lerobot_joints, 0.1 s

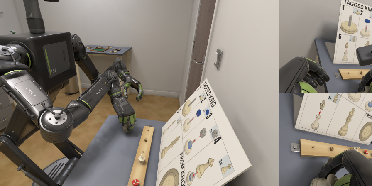R joints 58 22 -73 110 26 -115 104, 462 -89 30, 0 1 -100, 81 -59 0, 22, tips 9 28 124, 25 63 126, 6 66 126, -10 42 56, -22 42 51. L joints 13 25 -18 126 40 -67 60, 448 59 96, 7 -78 -62, -100 -9 0, 42, tips 15 -19 124, 21 -75 125, 4 -75 125, -12 -76 122, -28 -78 109. Torso joints 414. Base. Camera 627 -681 481, -17 89 -43, 98 20 2
{"right_j1.pos": 58.4, "right_j2.pos": 22.4, "right_j3.pos": -72.8, "right_j4.pos": 109.9, "right_j5.pos": 26.5, "right_j6.pos": -115.3, "right_j7.pos": 103.5, "right_grip.pos": 23, "right_thumb_x.pos": 9.0, "right_thumb_y.pos": 28.0, "right_thumb_z.pos": 124.3, "right_index_x.pos": 25.0, "right_index_y.pos": 63.1, "right_index_z.pos": 126.0, "right_middle_x.pos": 6.3, "right_middle_y.pos": 66.3, "right_middle_z.pos": 125.7, "right_ring_x.pos": -10.1, "right_ring_y.pos": 42.3, "right_ring_z.pos": 55.9, "right_little_x.pos": -21.8, "right_little_y.pos": 41.8, "right_little_z.pos": 50.7, "left_j1.pos": 13.2, "left_j2.pos": 24.9, "left_j3.pos": -17.9, "left_j4.pos": 126.4, "left_j5.pos": 39.8, "left_j6.pos": -66.5, "left_j7.pos": 60.4, "left_grip.pos": 43, "left_thumb_x.pos": 15.2, "left_thumb_y.pos": -18.7, "left_thumb_z.pos": 124.3, "left_index_x.pos": 21.0, "left_index_y.pos": -75.1, "left_index_z.pos": 125.3, "left_middle_x.pos": 4.1, "left_middle_y.pos": -75.3, "left_middle_z.pos": 125.3, "left_ring_x.pos": -12.4, "left_ring_y.pos": -76.0, "left_ring_z.pos": 121.8, "left_little_x.pos": -27.7, "left_little_y.pos": -77.6, "left_little_z.pos": 109.3, "t1.pos": 413.7, "forward.pos": 0.0, "left.pos": 0.0, "turn_left.pos": 0.0}

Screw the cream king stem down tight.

{"right_j1.pos": 60.1, "right_j2.pos": 23.4, "right_j3.pos": -74.5, "right_j4.pos": 110.9, "right_j5.pos": 28.3, "right_j6.pos": -114.1, "right_j7.pos": 104.0, "right_grip.pos": 28, "right_thumb_x.pos": 8.0, "right_thumb_y.pos": 24.0, "right_thumb_z.pos": 124.3, "right_index_x.pos": 25.0, "right_index_y.pos": 66.1, "right_index_z.pos": 126.0, "right_middle_x.pos": 6.3, "right_middle_y.pos": 70.3, "right_middle_z.pos": 125.7, "right_ring_x.pos": -10.6, "right_ring_y.pos": 41.9, "right_ring_z.pos": 56.5, "right_little_x.pos": -21.4, "right_little_y.pos": 41.8, "right_little_z.pos": 50.5, "left_j1.pos": 13.2, "left_j2.pos": 24.9, "left_j3.pos": -17.9, "left_j4.pos": 126.6, "left_j5.pos": 39.8, "left_j6.pos": -66.6, "left_j7.pos": 60.5, "left_grip.pos": 44, "left_thumb_x.pos": 15.4, "left_thumb_y.pos": -18.2, "left_thumb_z.pos": 124.4, "left_index_x.pos": 20.9, "left_index_y.pos": -75.6, "left_index_z.pos": 125.2, "left_middle_x.pos": 4.1, "left_middle_y.pos": -74.8, "left_middle_z.pos": 125.2, "left_ring_x.pos": -12.5, "left_ring_y.pos": -76.7, "left_ring_z.pos": 121.7, "left_little_x.pos": -27.7, "left_little_y.pos": -77.5, "left_little_z.pos": 109.3, "t1.pos": 413.4, "forward.pos": -0.1, "left.pos": 0.1, "turn_left.pos": 0.0}
